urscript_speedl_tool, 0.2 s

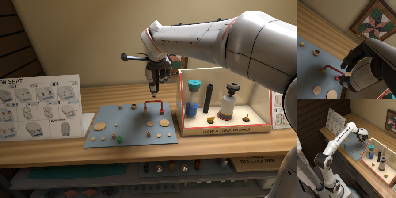R 8 355 615, 1 100 -1, 4 1 100, 22, tips 22 45 177, 33 88 178, 9 88 178, -14 57 94, -30 56 85. Base. Camera 531, -3 54 84, 100 5 0

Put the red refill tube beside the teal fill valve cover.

speedl(in_tool([0.090, 0.095, 0.143, 0.00, 0.03, -0.19]), a=5)
rq_move(214)
set_thumb([0.000, 0.000, 0.000])
set_index([0.000, 0.000, 0.000])
set_middle([0.000, 0.000, 0.000])
set_ring([0.000, 0.000, 0.000])
set_little([0.000, 0.000, 0.000])
set_base([0.000, 0.000, 0.00])
